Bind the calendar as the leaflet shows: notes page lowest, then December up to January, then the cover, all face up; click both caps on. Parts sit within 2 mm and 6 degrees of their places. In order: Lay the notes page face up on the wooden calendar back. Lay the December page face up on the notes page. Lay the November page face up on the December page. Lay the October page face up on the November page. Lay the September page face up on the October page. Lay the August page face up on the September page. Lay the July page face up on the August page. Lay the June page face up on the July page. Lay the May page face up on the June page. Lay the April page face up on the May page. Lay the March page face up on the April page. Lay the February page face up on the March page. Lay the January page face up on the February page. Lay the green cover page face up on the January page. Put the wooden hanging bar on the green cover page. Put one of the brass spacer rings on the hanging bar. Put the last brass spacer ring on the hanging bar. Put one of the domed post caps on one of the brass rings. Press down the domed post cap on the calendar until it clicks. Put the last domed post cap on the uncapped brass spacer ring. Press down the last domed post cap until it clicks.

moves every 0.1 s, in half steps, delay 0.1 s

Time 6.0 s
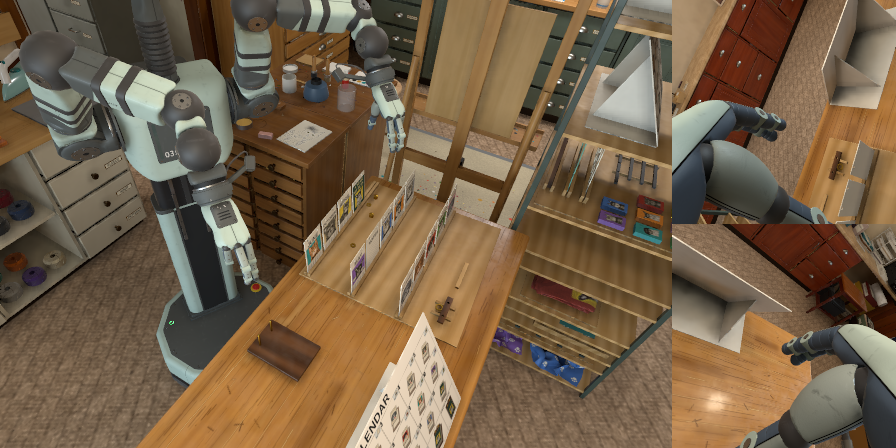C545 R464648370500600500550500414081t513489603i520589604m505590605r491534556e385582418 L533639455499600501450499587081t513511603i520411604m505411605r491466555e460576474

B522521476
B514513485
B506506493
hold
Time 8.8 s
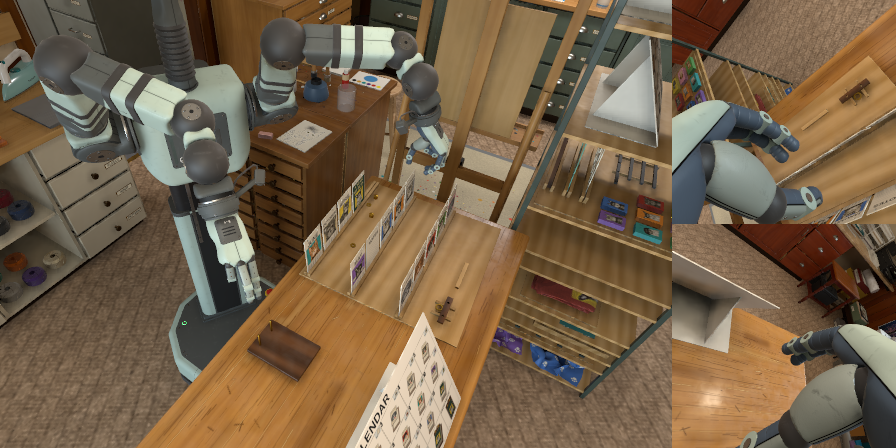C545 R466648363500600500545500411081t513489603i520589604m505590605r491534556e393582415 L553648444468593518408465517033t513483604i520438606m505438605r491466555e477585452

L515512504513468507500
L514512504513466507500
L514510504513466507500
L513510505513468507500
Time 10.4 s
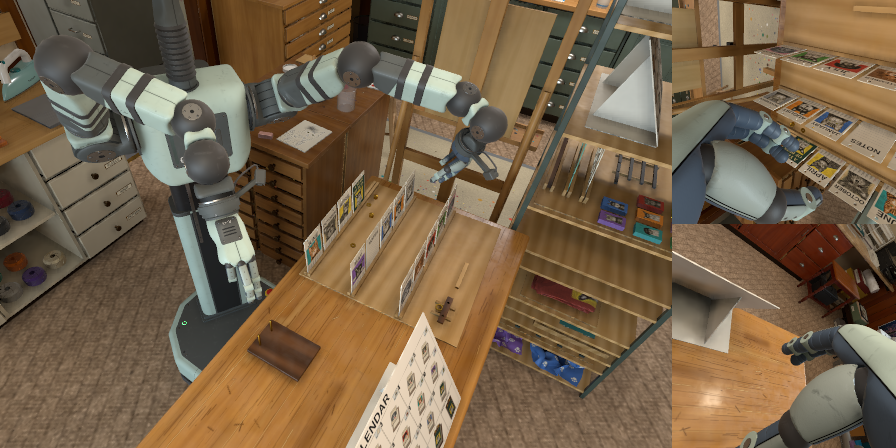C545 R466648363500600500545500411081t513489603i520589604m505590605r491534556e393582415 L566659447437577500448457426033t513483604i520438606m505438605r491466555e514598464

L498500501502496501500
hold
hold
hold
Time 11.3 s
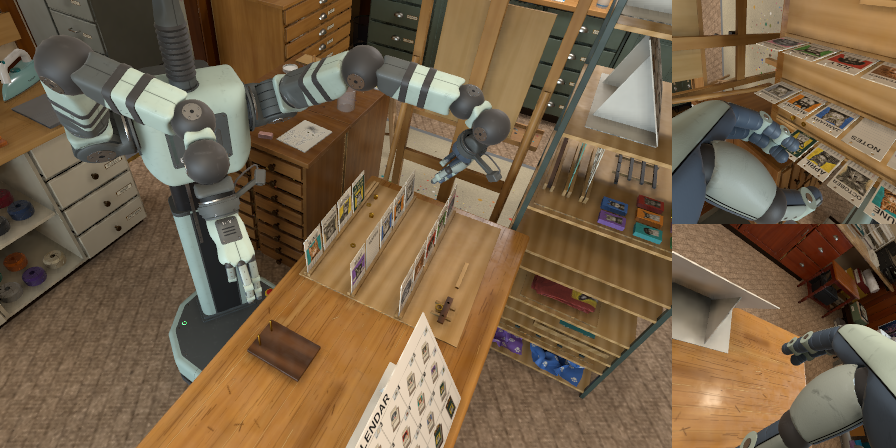C545 R466648363500600500545500411081t513489603i520589604m505590605r491534556e393582415 L566659447436577499451458424033t513483604i520438606m505438605r491466555e516600465

hold
hold
B499500503
B497499513
B494498528
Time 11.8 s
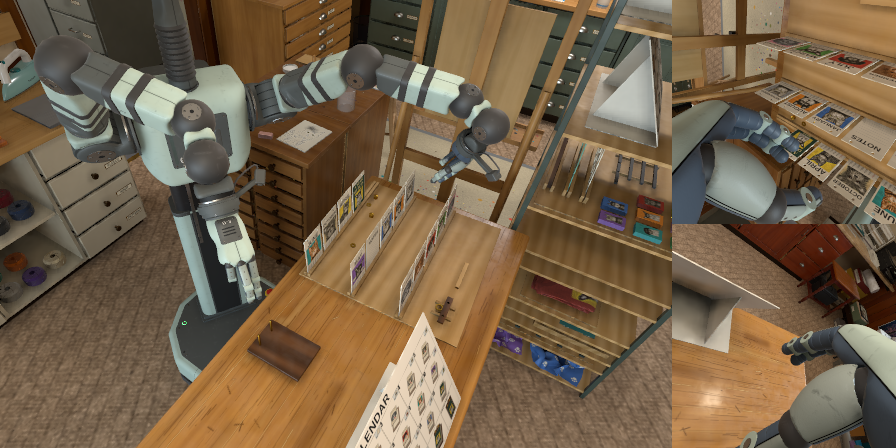C545 R466648363500600500545500411081t513489603i520589604m505590605r491534556e393582415 L566659447436577499451458423033t513483604i520438606m505438605r491466555e516600465

B490497543
B487496555
B485495564
B483494570
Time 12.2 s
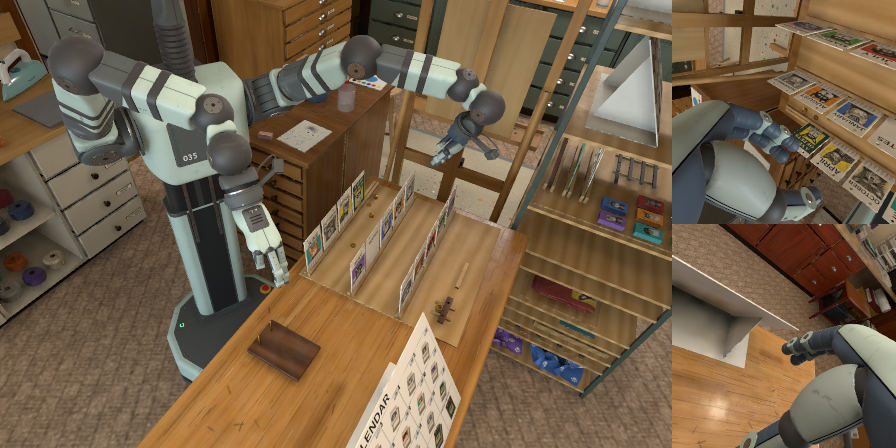C545 R478648373500600500555500417081t513489603i520589604m505590605r491534556e399582416 L567659468437577491460458418033t513483604i520438606m505438605r491466555e515600481

B483494574
B483494574
B484494571
B485495565
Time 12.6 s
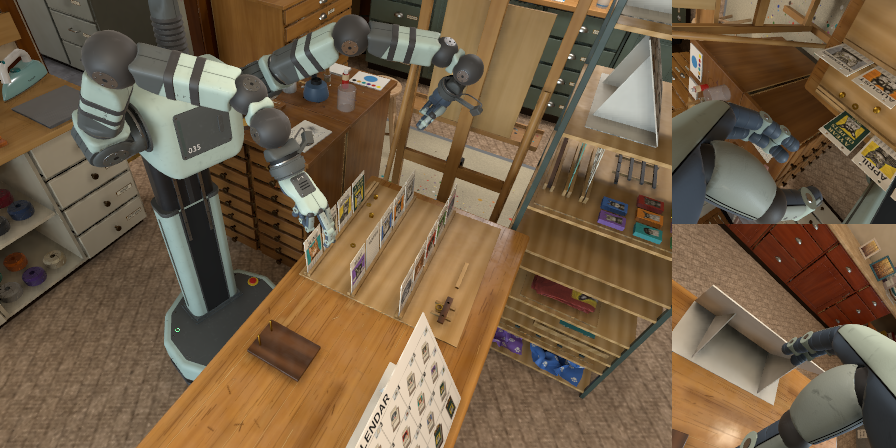C545 R496648396500600500572500430081t513489603i520589604m505590605r491534556e410582421 L562659508440577478479458412033t513483604i520438606m505438605r491466555e509600508

B487496556
B489497544
B492498531
B496499516
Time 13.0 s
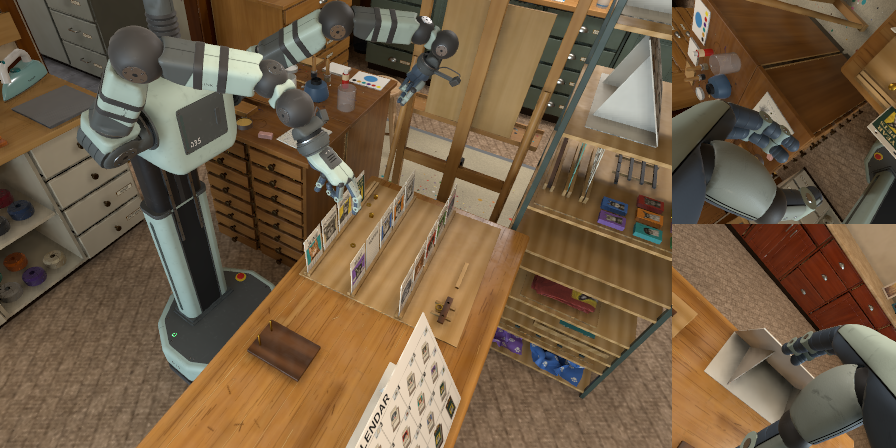C545 R506648417500600500582500443081t513489603i520589604m505590605r491534556e417582426 L553659538445577468494458410033t513483604i520438606m505438605r491466555e501600529

hold
hold
hold
hold
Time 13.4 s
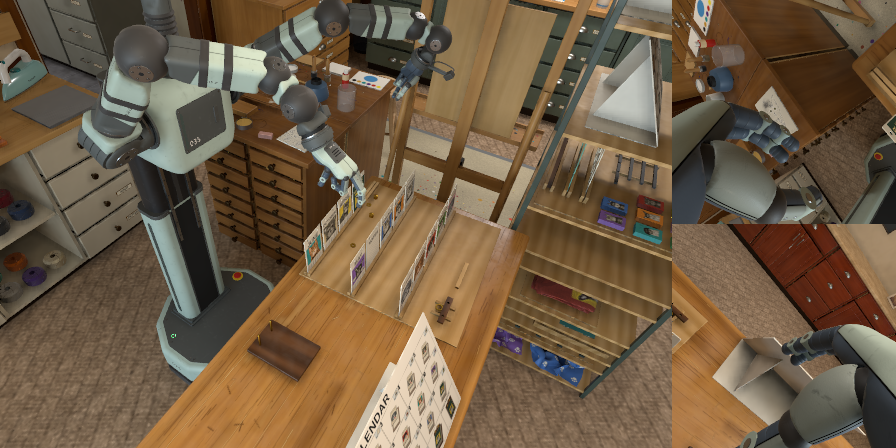C545 R508648420500600500584500446081t513489603i520589604m505590605r491534556e419582427 L551659542445577466496458409033t513483604i520438606m505438605r491466555e499600533

hold
hold
hold
hold
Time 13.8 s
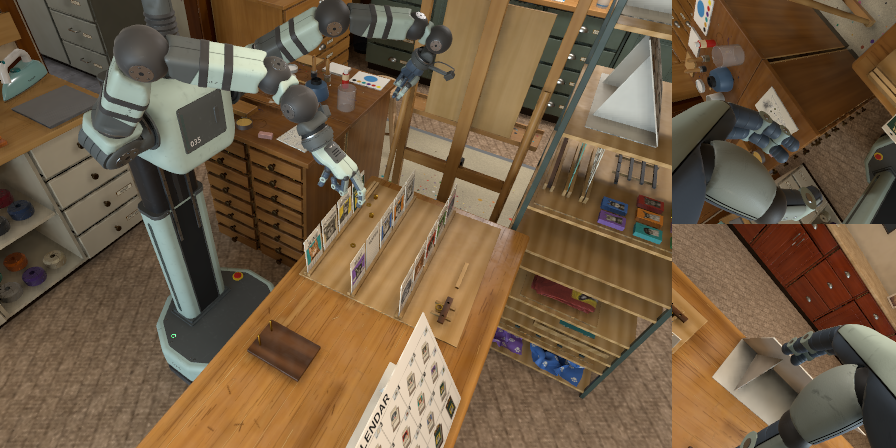C545 R508648420500600500584500446081t513489603i520589604m505590605r491534556e418582427 L551659543446577466496458409033t513483604i520438606m505438605r491466555e499600533

hold
hold
R496498501 Le500500485
Le496498474
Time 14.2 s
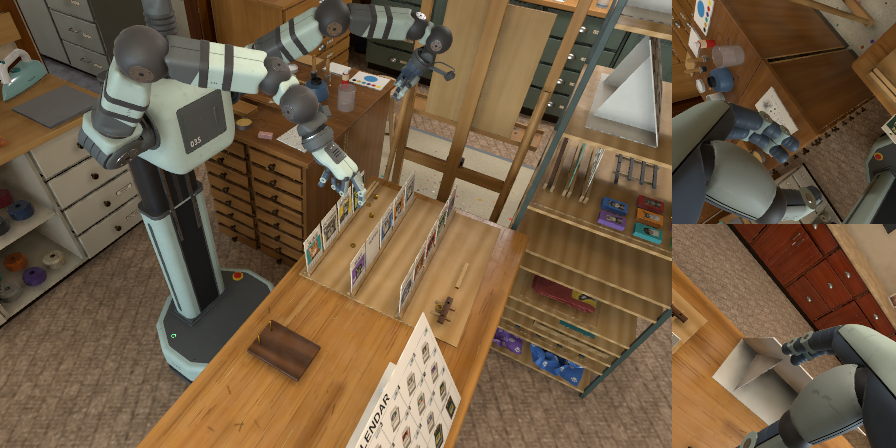C545 R508648420500600500584500446081t513489603i520589604m505590605r491534556e419582427 L551659542445577467496458409033t513483604i520438606m505438605r491466555e499600533

Le498502475
Le501508480
Le503510480
Le505512481
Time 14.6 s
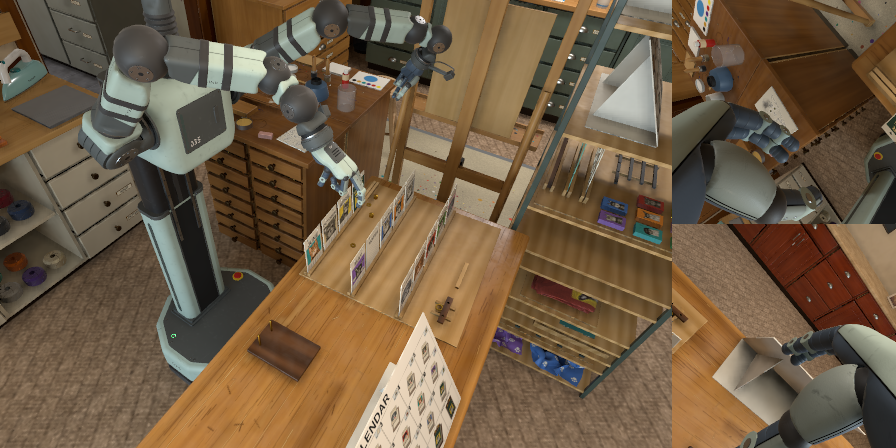C545 R508648420500600500584500446081t513489603i520589604m505590605r491534556e418582427 L551659542446577466496458409033t513483604i520438606m505438605r491466555e498599528

Le507514481
Le508518484
Le510520486
L493504488499508496500
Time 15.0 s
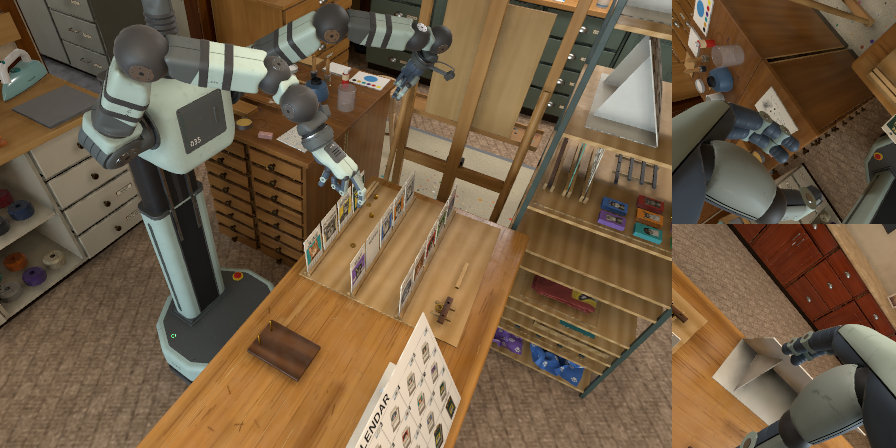C545 R508648420500600500584500446081t513489603i520589604m505590605r491534556e419582428 L551659543446577466497458409033t513483604i520438606m505438605r491466555e498601524

L492512477498516493500
L487520463497524489500
L485528455496530484500
L485530448496534482500
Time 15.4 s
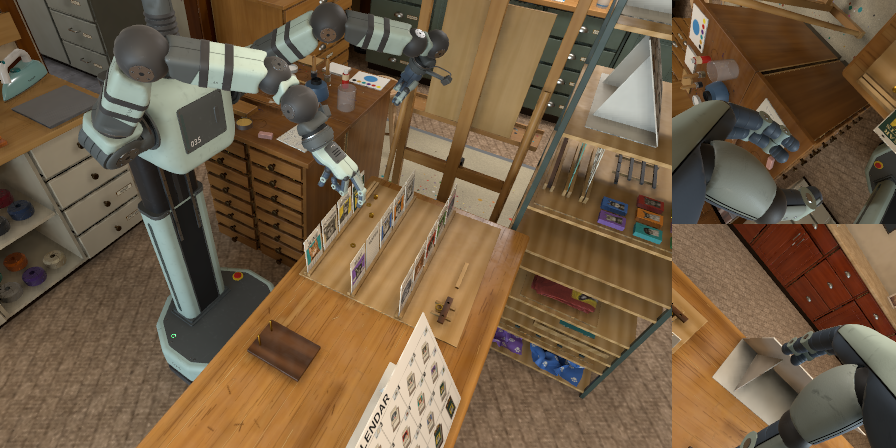C545 R508648420500600500584500446081t513489603i520589604m505590605r491534556e418582427 L550662538446579471485457411033t513483604i520438606m505438605r491466555e496598521

L485532446496534482500
L486532449496534484500
L486534449494534484500
L486532449494534482500
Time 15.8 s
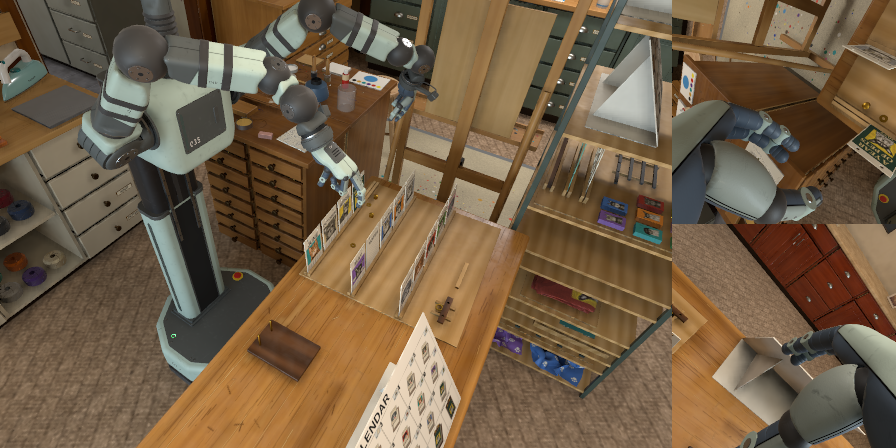C545 R508648420500600500584500446081t513489603i520589604m505590605r491534556e419582428 L548669528449584482458457420033t513483604i520438606m505438605r491466555e489591518

L485532448494534482500e483486495
L485532448494534482500e486488496
L484530450496534484500
L484530450496534484500
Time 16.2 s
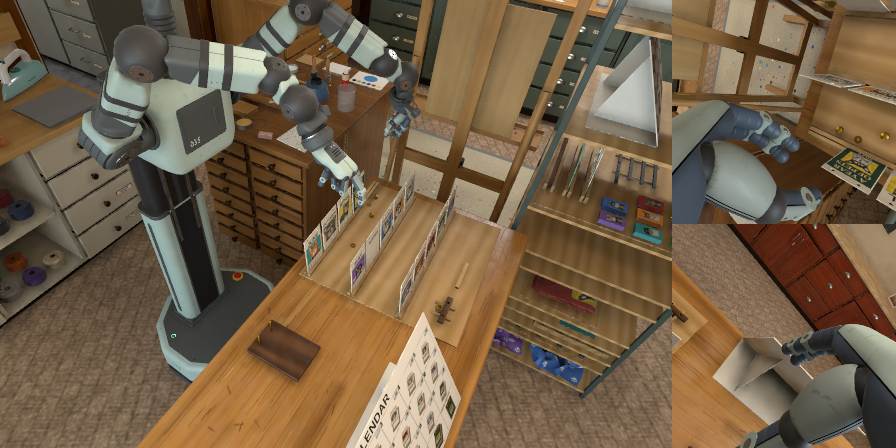C545 R508648420500600500584500446081t513489603i520589604m505590605r491534556e419582428 L545677517457590490434461435033t513483604i520438606m505438605r491466555e484587517

L485534448494534484500
L485534448494534484500
L484532450494534482500
L484532450494534482500
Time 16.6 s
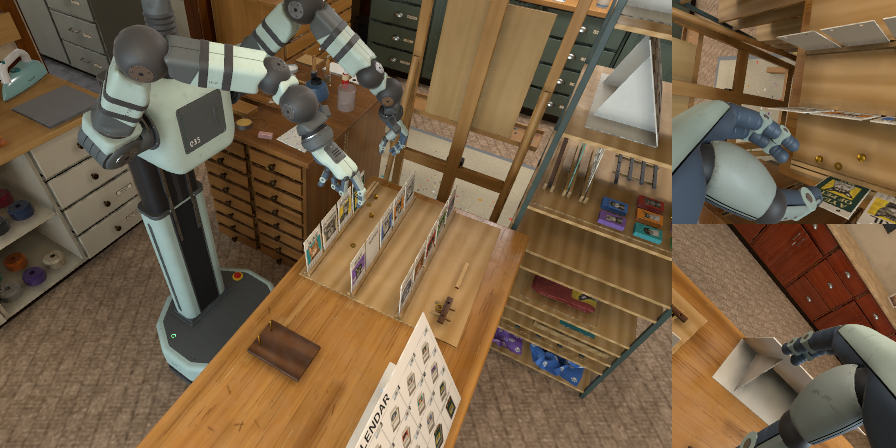C545 R508648420500600500584500446081t513489603i520589604m505590605r491534556e419582428 L543684507466594497416468456033t513483604i520438606m505438605r491466555e482586514

L484532450494534482500
L486532451496534484500
L486534451496534484500
L484534450494534484500
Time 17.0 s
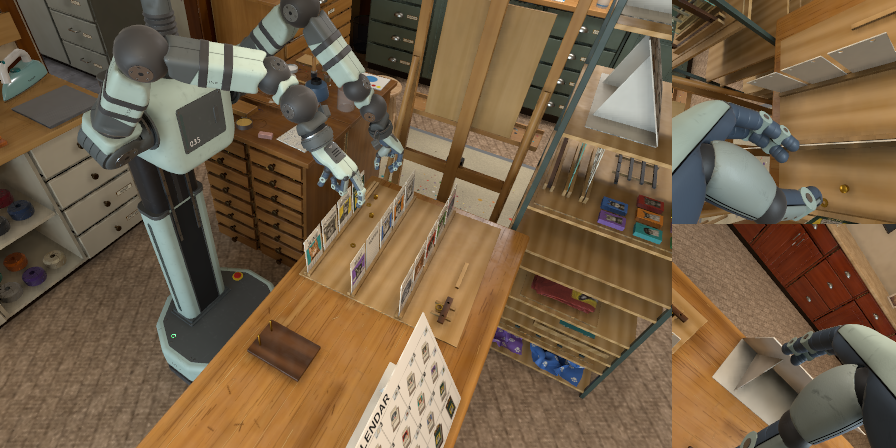C545 R508648420500600500584500446081t513489603i520589604m505590605r491534556e419582428 L541691496477597500405478480033t513483604i520438606m505438605r491466555e480587509

L484532450494534484500
L484532452496534482500
L484534450494536482500
L485534453494534484500
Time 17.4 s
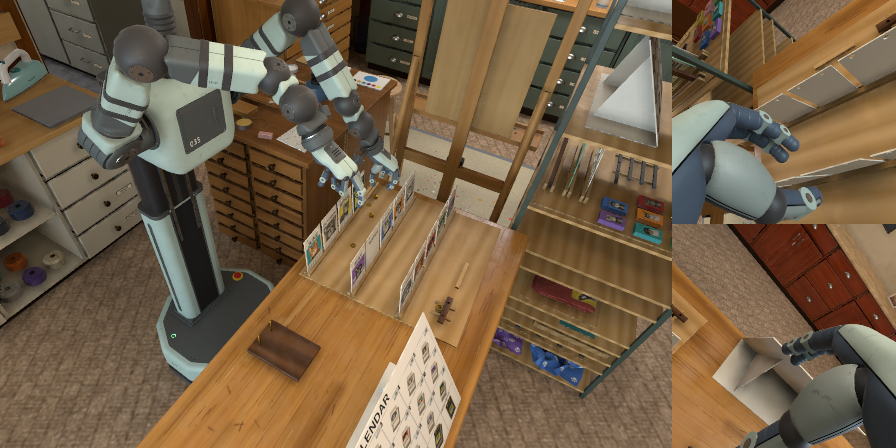C545 R508648420500600500584500446081t513489603i520589604m505590605r491534556e419582428 L539699486489599501401489505033t513483604i520438606m505438605r491466555e481590504

L485534453494534484500
L486534451494534482500
L485536453496534484500
L486544459495530486500
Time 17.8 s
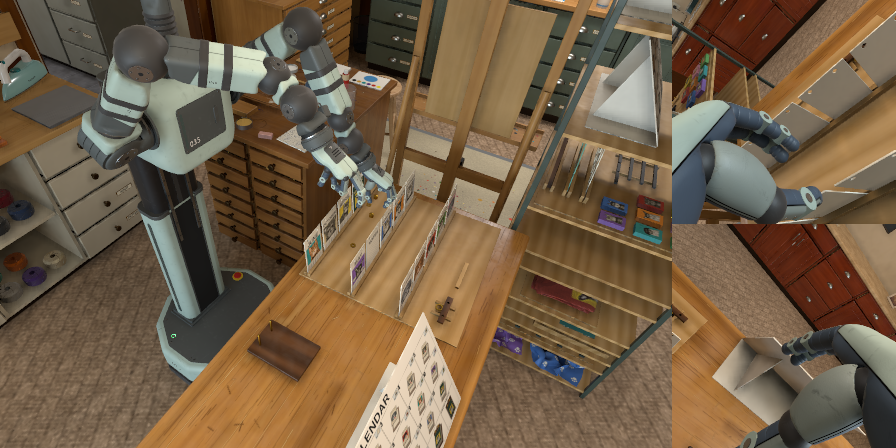C545 R508648420500600500584500446081t513489603i520589604m505590605r491534556e419582428 L537707475501600498405502530033t513483604i520438606m505438605r491466555e483596499

L490552468495524488500
L492552481498514493500
L497544495
L498524501
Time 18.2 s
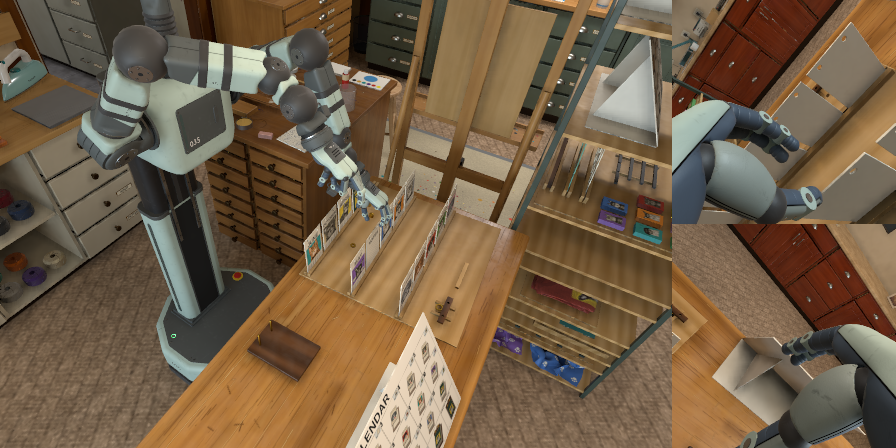C545 R508648420500600500584500446081t513489603i520589604m505590605r491534556e419582428 L535717468509599495412510547033t513483604i520438606m505438605r491466555e487606494

hold
L498498501
hold
hold
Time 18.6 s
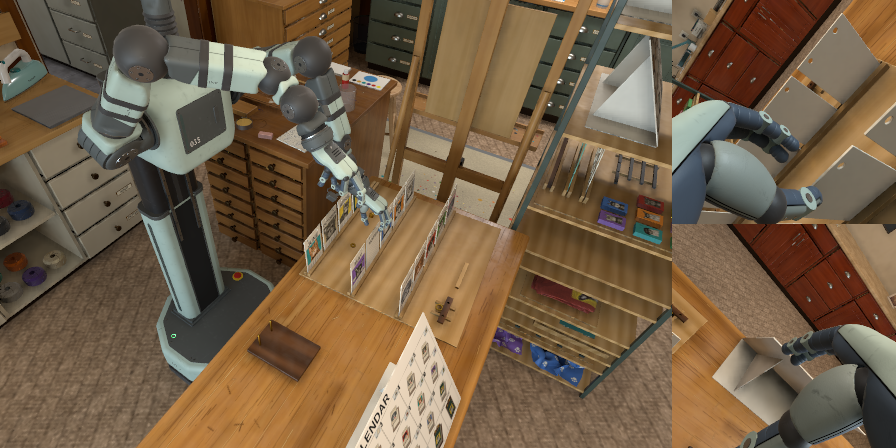C545 R508648420500600500584500446081t513489603i520589604m505590605r491534556e419582428 L535721468509599495412510547033t513483604i520438606m505438605r491466555e488609493

hold
hold
L500498500
hold
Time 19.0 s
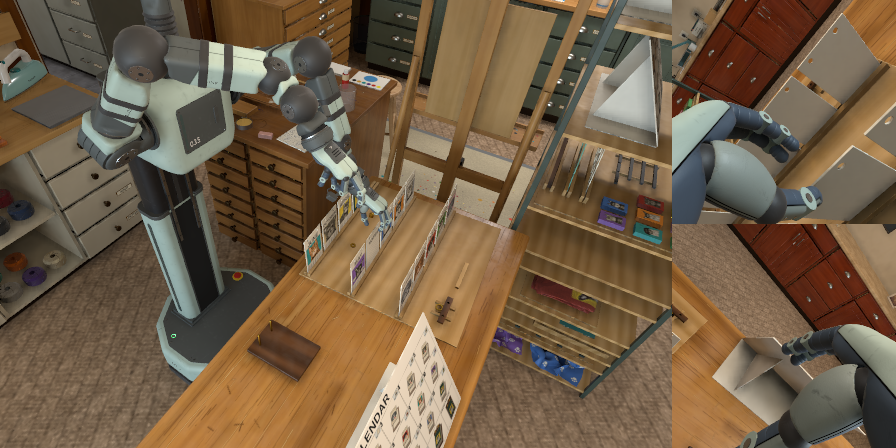C545 R508648420500600500584500446081t513489603i520589604m505590605r491534556e419582428 L535721468509599495412510547033t513483604i520438606m505438605r491466555e488609493

hold
hold
L495510505501500498500t500497500i500504500m500503500
L492520506501502498500t500495500i500506500m500505500
L495530505i500506500m500505500
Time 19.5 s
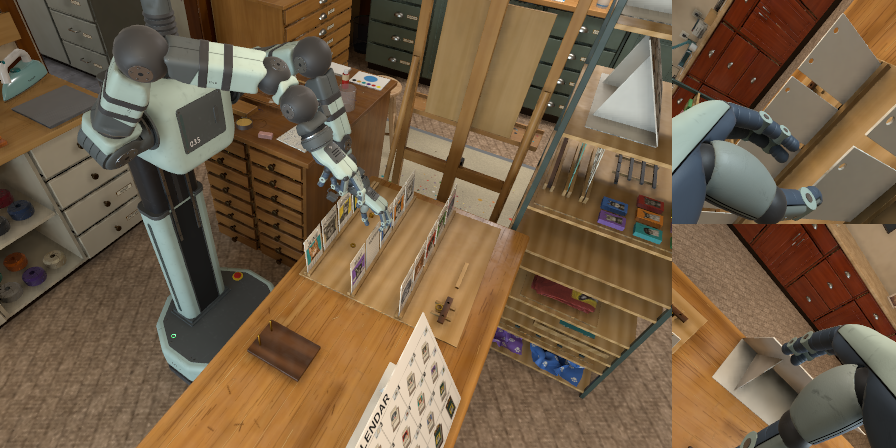C545 R508648420500600500584500446081t513489603i520589604m505590605r491534556e419582428 L535721468509599495412511547031t513483604i520439606m505438605r491466555e488609493

L499530502t500496500i500506500m500505500
L500526500t500496500i500506500m500505500
L500518500i500506500m500505500
Lt500496500i500506500m500505500
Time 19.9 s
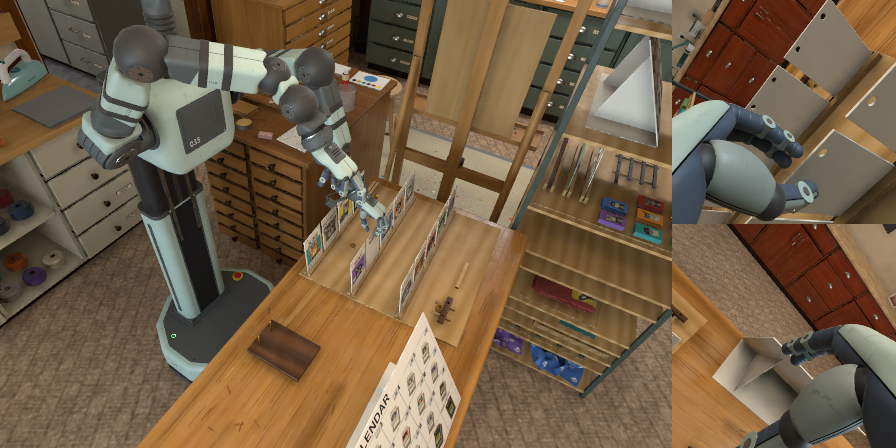C545 R508648420500600500584500446081t513489603i520589604m505590605r491534556e419582428 L535728469510599495413511547019t513477604i520447606m505445605r491466555e490615492

L498502501t500496500i500506500m500505500
Lt500496500i500506500m500505500
Lt499496500i500506499m500505500
Lt499496500i500504499m500505500
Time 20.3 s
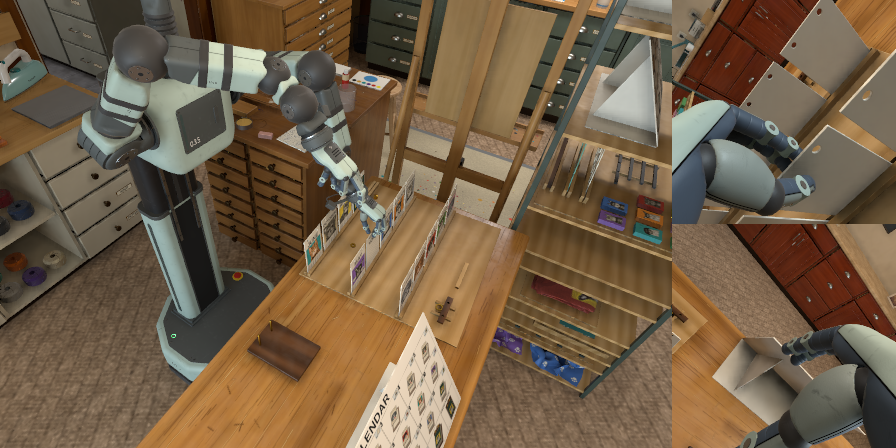C545 R508648420500600500584500446081t513489603i520589604m505590605r491534556e419582428 L535729469510599495413511547008t513473604i520454606m505451605r491466555e491616492

Lt500496500i500502499m500505500
Lt500495500m500504500
L496498501t500495500m500501500
Lt500499500m500502499
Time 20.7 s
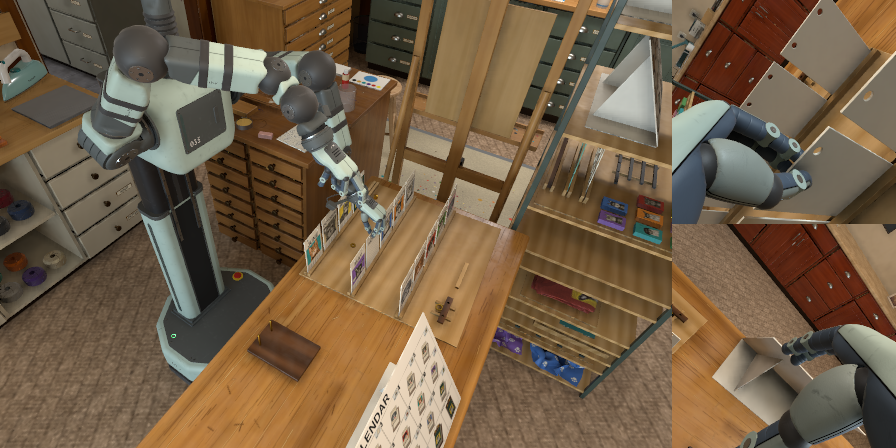C545 R508648420500600500584500446081t513489603i520589604m505590605r491534556e419582428 L535729469510599495413511547000t513469605i521456606m505456606r491466555e491616492

Lt501494497i498505498m500505497r500500499
Lt501489495i497508497m499508495r500500497
Lt502485494i497509497m499509495
Lt502486495
Lr500500498
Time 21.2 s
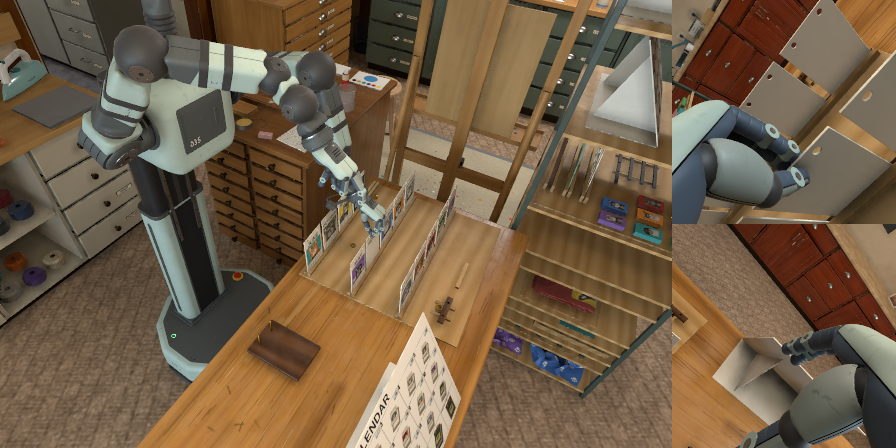C545 R508648420500600500584500446081t513489603i520589604m505590605r491534556e419582428 L535729469510599495413511547000t513467604i519457606m505457605r491466553e491616492

Lr500500498
Lr500500498
Rt500502501i500496501m500498500 Lr500500498
R493504502506506500500t500505501i500492501m500495500 L496492501
R489508503512514501500t500508501i500490501m500492500 L496484501t501487495r500499498
R482514504520520503500t500510501i500490500m500490500 L496474501
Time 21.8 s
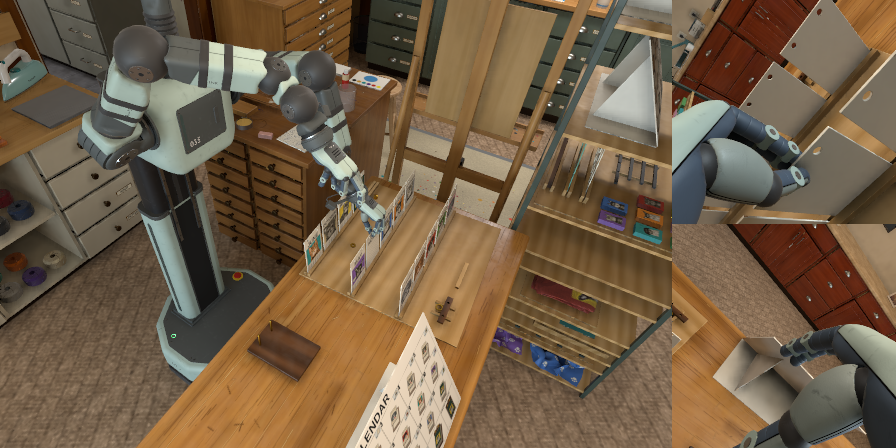C545 R508648420500600501583501444081t513492604i520584605m505587605r491534556e418582427 L535729469509599495413511547000t513466604i519456606m506456606r491466549e491616492

R478516505524524502500t500510500i500490500m500489500 L496464501499500498500
R478520505526528503500t500511500i500489500m500489500 L496466501499502498500
R481522503528528503500t500511500i500489500m500489500 L498466499499504498500r500499499
R482522504528528503500t500511500i500489500m500489500 L504462499497506497500
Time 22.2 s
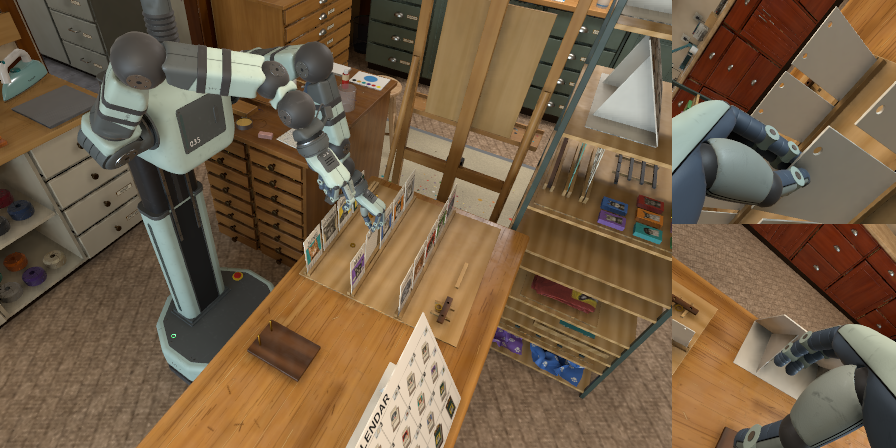C545 R504652421500598518572512432056t513504605i520571606m505574605r491534556e419583423 L534723469511599494413512548000t512467604i519457606m506457605r491465548e489611493

R482522506528526503500t500511500i500489500m500489500 L507456498493510496500
R480520505526526503500t500510500i500489500m500489500 L507452498491512496500
R478520505526528503500t500510500i500494500m500489500 L507452498491512494500
R478520507526528503500t500509500i500496500m500495500 L507454496491512494500
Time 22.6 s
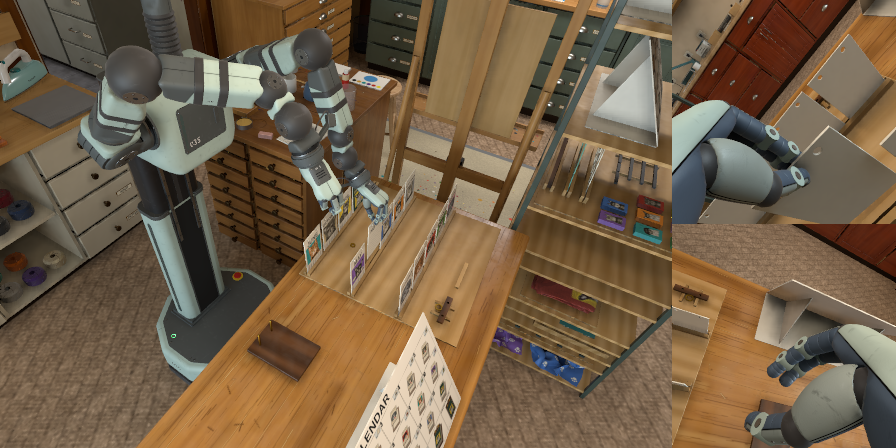C545 R501656423503593538557529423029t513517605i520557606m505561605r491534556e418586416 L536714468513599489417516553000t512467604i519457606m506457605r491464547e488604497

R480522507528528503500t500504500m500496500 L510452494489512493500
R480522505528526503500t500502499i500497499m500498499 L511454497489512493500
R480522505526526503500t501509497i499494498m500493498r500500498 L509456496491512494500
R480520505526526503500t500501500i500499500m500499500r500499500 L505462495491512496500
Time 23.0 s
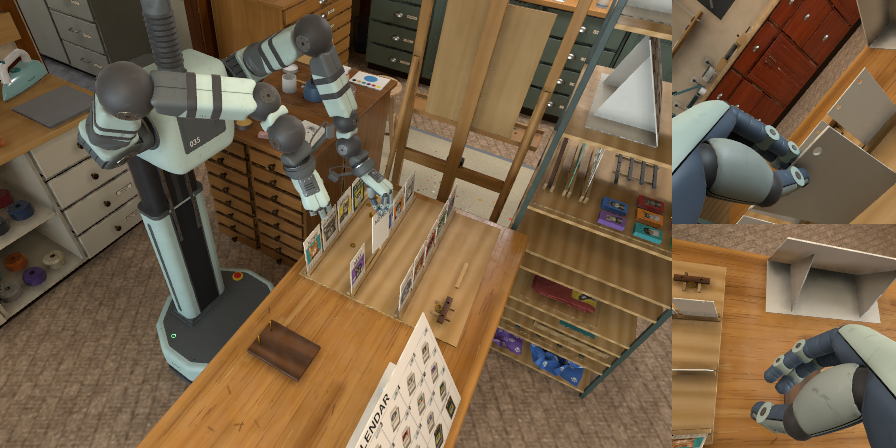C545 R497661424511583554540546421016t513524605i520553605m505554605r491534556e416590408 L538704467516597481423524558000t512467604i519457606m506457605r491464547e488599503

R480520507528528503500i500502501r500500501 L502470494491514496500
R478522507526526505500t499497501r500500501 L498480493491514494500
R478524507526526505500 L494488492491512494500
R480522507526528503500 L492494492491512494500
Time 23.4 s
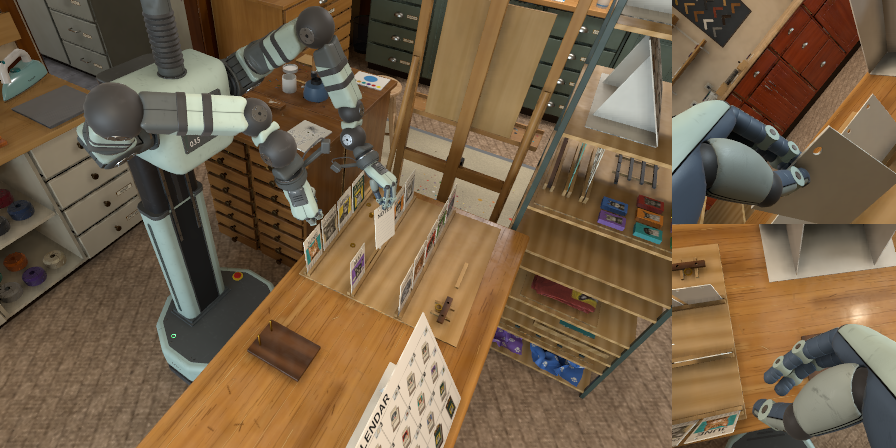C545 R494665426520572566523562425014t513526604i520552606m505552605r491534556e413595400 L539698465518595474430531564000t512467604i519457606m506457605r491464547e489597507

R480522507528528503500 L492496492491512496500
R479522509528526503500 L490496491489512495500
R480522507526526503500 L490498491489512493500
R485522509526526503500 L490498491491512494500
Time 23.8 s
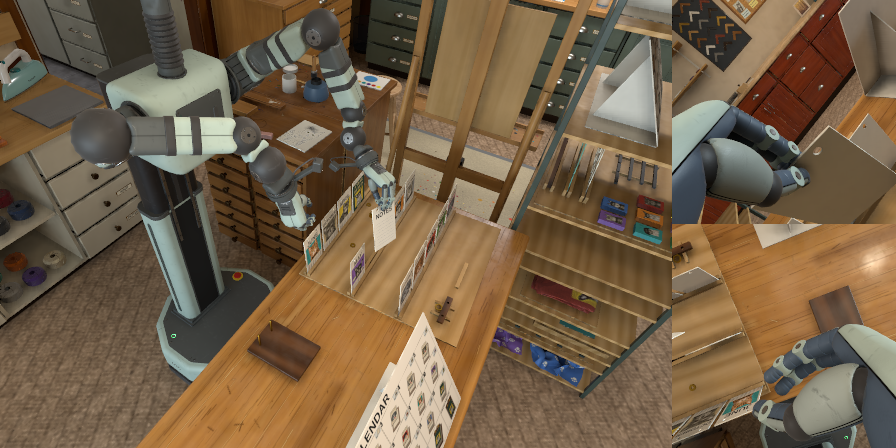C545 R490670428533558574507577437014t513526604i520553606m505553605r491534556e408601392 L538697462519592466437538567000t512467604i519457606m506457605r491464547e493600510

R493522511526528503500 L492498492491512494500
R503522511526528503500 L492498492491514494500
R511522513528528503500 L492498492491514494500
R512522516528526503500 L490498491489512495500
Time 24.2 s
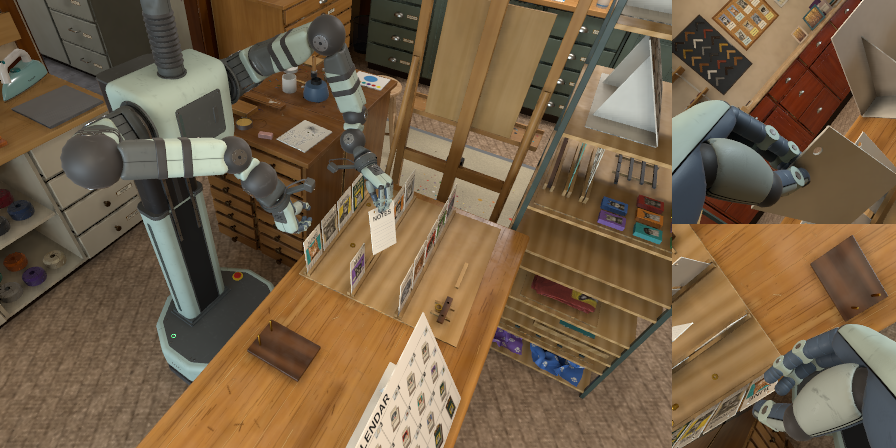C545 R489674429547544576494588453014t513526604i520553606m505553605r491534556e405609386 L537697460520589458445546570000t512467604i519457606m506457605r491464547e497604512

R513522514526526503500 L490498489489512495500
R513522514526528503500 L490498491491512494500
R511522513526528503500 L492498492491512494500
R511520515526526503500 L490498491491512494500
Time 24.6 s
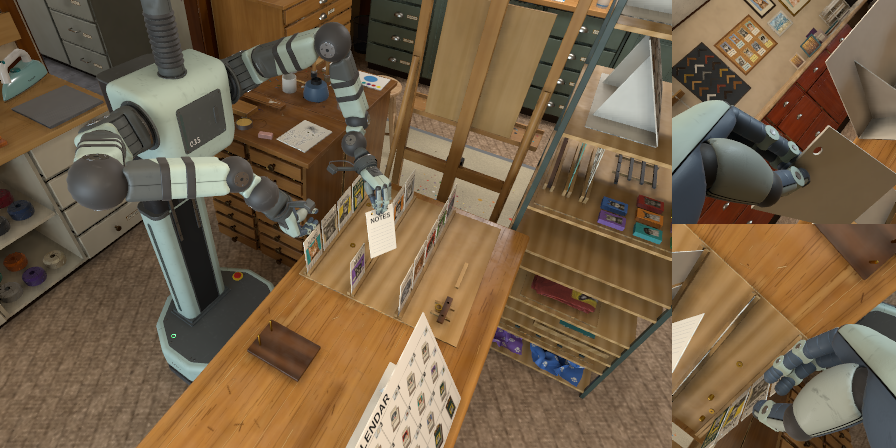C545 R493679432562530573484595474014t513526604i520553606m505553605r491534556e406617383 L535696457520585450454553571000t512467604i519457606m506457605r491464547e500608514

R512522516526528503500 L490498491489514493500
R513522514526528503500 L492498492489514493500
R512522516526526503500e504552491 L492498492491512496500
R512522516526526503500e506552493 L490496489491512496500
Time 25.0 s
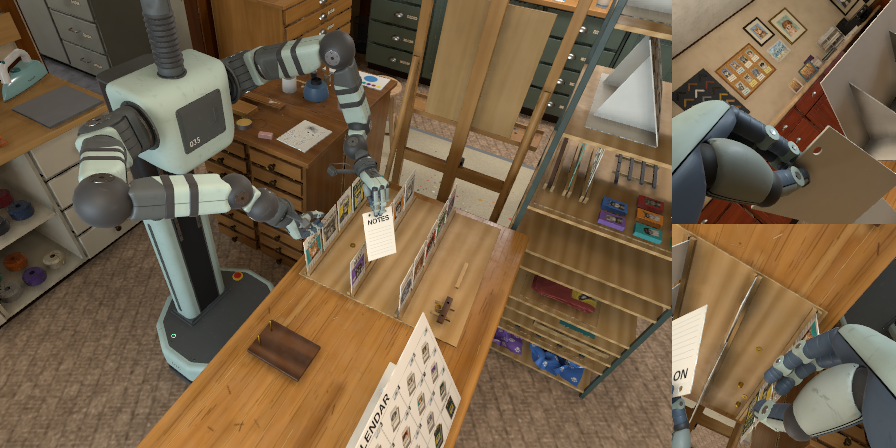C545 R497683435575519564479598497014t513526604i520553606m505553605r491534556e406625381 L534696455519580443463560571000t512467604i519457606m506457605r491464547e503614516

R512522516528528503500e505544495 L488498489491512494500
R512520516527528501500 L490498489491512494500e513528514
R512520516526526503500 L492498492491512494500e515528522
R512522518526526503500 L491496494489512493500e512528516
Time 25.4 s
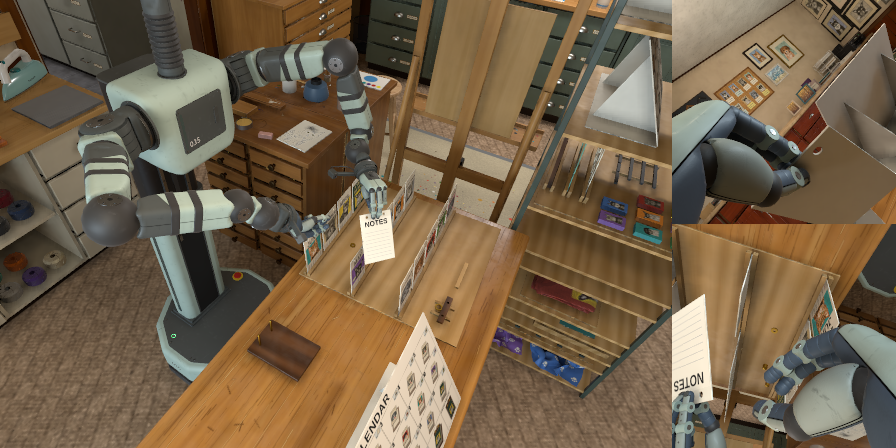C545 R501688437586509550478595521014t513526604i520553606m505553605r491534556e407635379 L532696452516576437472565570000t512467604i519457606m506457605r491464547e505619517

R514520518526528503500 L492498492489512493500t500487495i499507497e511528513
R514520516526528503500 L490498489491514496500e511528515
R515520514528528503500 L492498490491514496500e509526513
R514520516528528503500 L490498491491512494500e508528508
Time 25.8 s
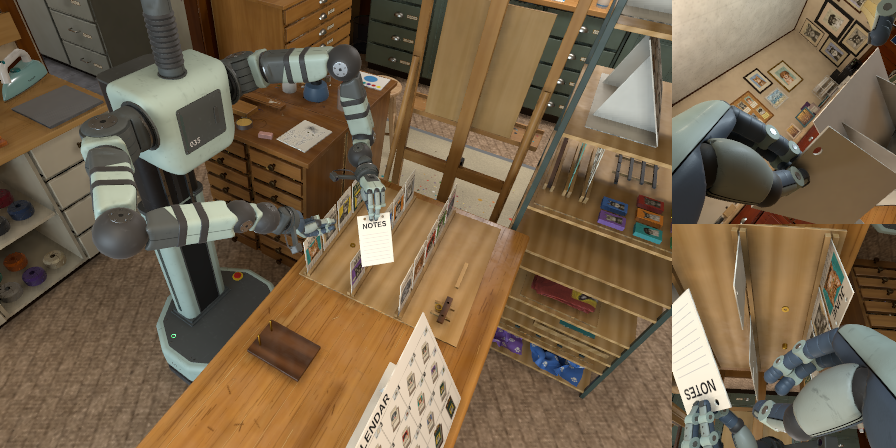C545 R504692440594503533482589543014t513526604i520553606m505553605r491534556e408643380 L531695450513570430481571568000t512467604i520457606m506457605r491464547e508624521

R514518516524526502500 L490498491491512494500e508528510
R523516516520520501500 L491498494491510494500e507528512
R530510512515514500500 L495498497495506497500e505520512
R523504508 L497498497496504499500
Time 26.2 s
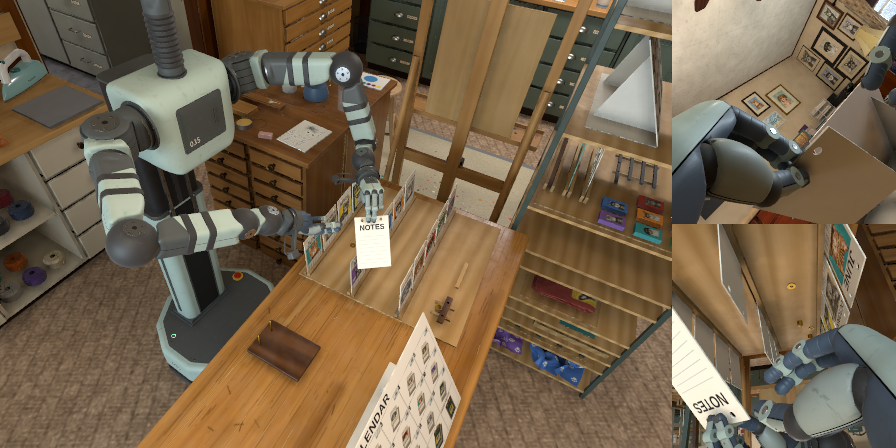C545 R509696442599500515490579561014t513526604i520553606m505553605r491534556e411651382 L529695448510565425490576564000t512467604i520457605m506457605r491464547e509630524

R508498502502502501500 L496496499498502499500
L496498501
hold
hold
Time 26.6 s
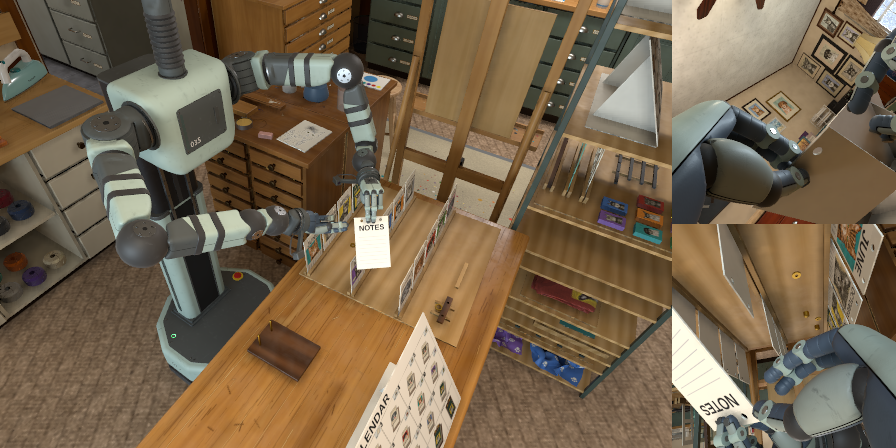C545 R512697443599500512492576564014t513526604i520553606m505553605r491534556e414653383 L529695447509564424492577563000t512467604i520457605m506457605r491464547e510631525

hold
R496500501
R496498501
R496498501
hold
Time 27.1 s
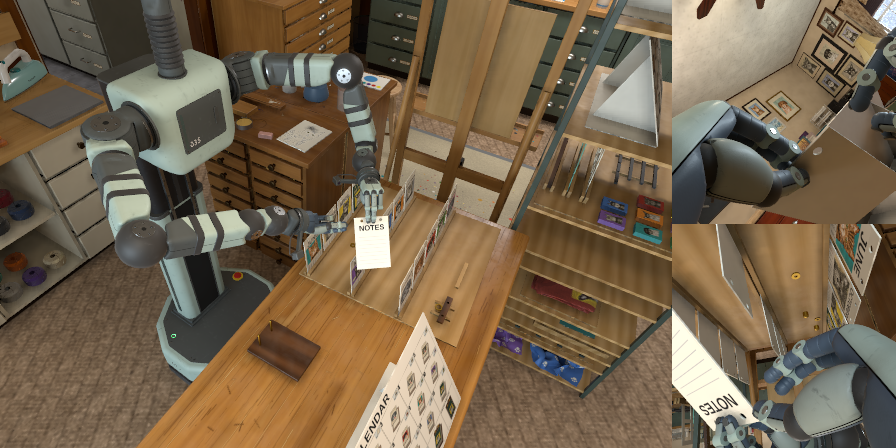C545 R512697443599500512492576564014t513526604i520553606m505553605r491534556e413653383 L529695447509564424492577563000t512467604i520457605m506457605r491464547e510631525

hold
R506496500509500498500
R519492499515500498500
R525492498517500498500
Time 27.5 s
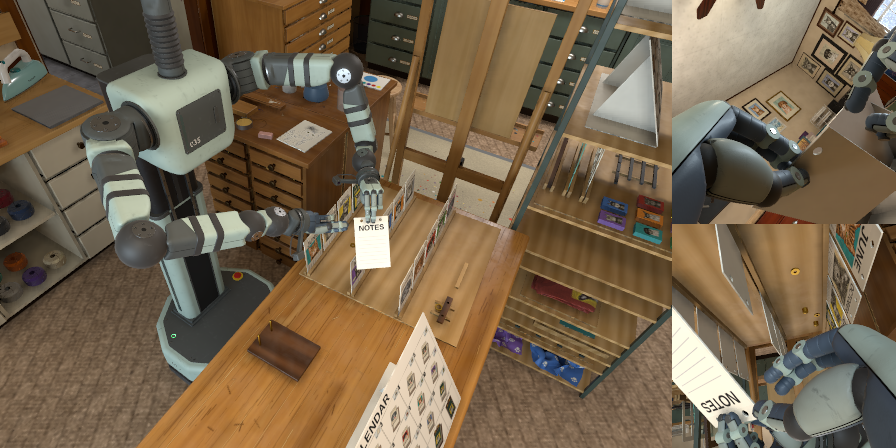C545 R513696443599499512492574567014t513526604i520553606m505553605r491534556e413653383 L529695447509564424492577563000t512467604i520457605m506457605r491464547e510631525

R527492499513500497500
R524496502509500498500
R520498503
hold
